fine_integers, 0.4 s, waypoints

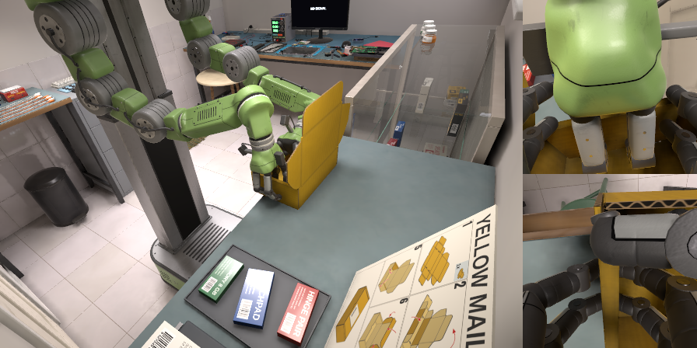R 564 -99 27, 15 2 -99, 6 100 3, 3, tips 19 -11 143, 18 9 143, -18 9 143, -18 -11 144. L 559 -92 83, -8 -94 -34, -96 16 -25, 100, tips 18 59 147, 18 -58 147, -18 -59 146, -18 58 146. Base. Camera 895 -583 544, -48 63 -61, 83 54 -10
56432,-9907,2678,986,29940,372,324,1858,-1073,14345,1842,851,14275,-1842,863,14317,-1842,-1052,14366,55882,-9215,8338,12086,-17153,11375,10045,1822,5850,14654,1842,-5794,14651,-1842,-5891,14623,-1842,5751,14639,0,0,0

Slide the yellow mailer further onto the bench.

56503,-9829,2149,1001,29980,435,0,1872,765,13371,1842,-1398,13103,-1842,-1791,12758,-1842,1777,12780,56034,-5616,10500,12364,-16876,10876,9980,1812,5768,14655,1842,-5873,14620,-1842,-5707,14753,-1842,5806,14664,2,4,0
